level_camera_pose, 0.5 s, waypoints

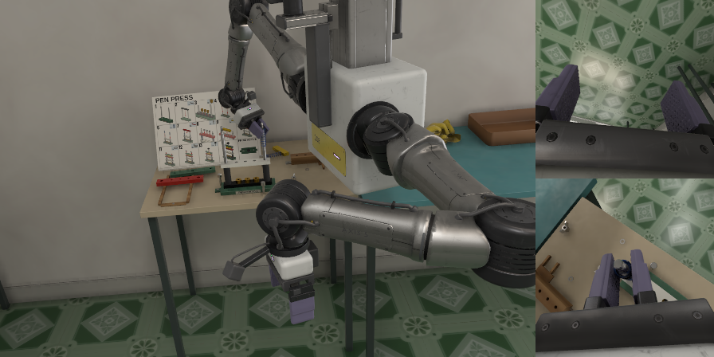R -72 652 1669, 58 61 -54, -69 0 -73, 17. L -6 578 701, 0 100 0, -30 0 95, 94. Base. Camera 1628, -4 45 89, 100 8 0
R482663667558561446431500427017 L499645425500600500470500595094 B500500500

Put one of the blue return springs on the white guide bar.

R482675668558562446431501427000
